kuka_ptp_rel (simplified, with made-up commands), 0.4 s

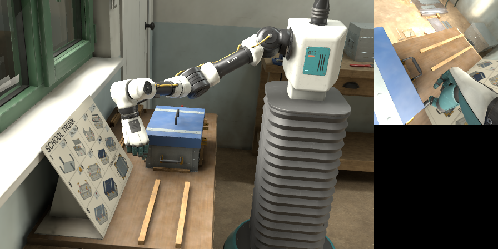R joints 39 54 57 62 -100 -50, 402 -604 107, -38 -3 -92, 80 49 -34, 11, tips 15 28 125, 15 66 126, 7 44 74, -10 40 66, -22 38 59. Torso joints 311. Base. Camera 1708 -339 765, -92 -8 -38, -11 99 4

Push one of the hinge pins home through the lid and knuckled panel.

PTP_REL {A1 -4.05, A2 2.47, A3 3.85, A4 4.16, A5 0.86, A6 2.59}
GRIP(11.6)
